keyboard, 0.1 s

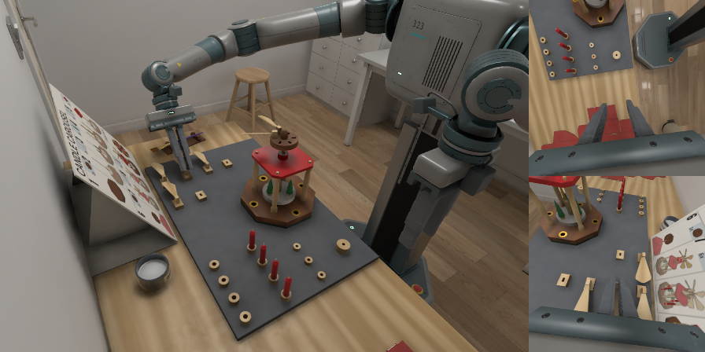R -190 567 743, 33 80 -51, -84 0 -54, 8. L 282 397 367, 0 100 -1, 85 1 53, 45. Base. Camera 622, 4 62 78, 100 -6 0

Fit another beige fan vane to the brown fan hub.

R> r2 x8
